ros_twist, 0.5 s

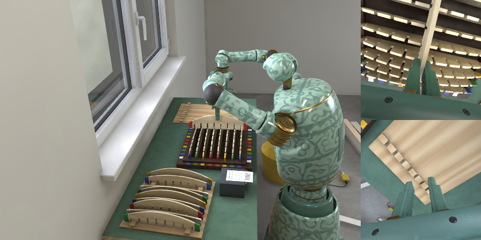R 589 -347 181, 0 0 -100, 98 -18 0, 25. L 492 4 173, -1 0 -100, -26 96 0, 5. Base. Camera -97 1543 1001, 42 -79 -45, -90 -44 -6

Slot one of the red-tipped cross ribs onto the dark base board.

right_twist: {linear: {x: 0.000, y: 0.000, z: 0.000}, angular: {x: 0.00, y: 0.00, z: 0.00}}
right_gripper: {position: 0.025}
left_twist: {linear: {x: -0.001, y: 0.000, z: -0.058}, angular: {x: 0.00, y: 0.00, z: 0.00}}
left_gripper: {position: 0.000}
cmd_vel: {linear: {x: 0.000, y: 0.000}, angular: {z: 0.000}}
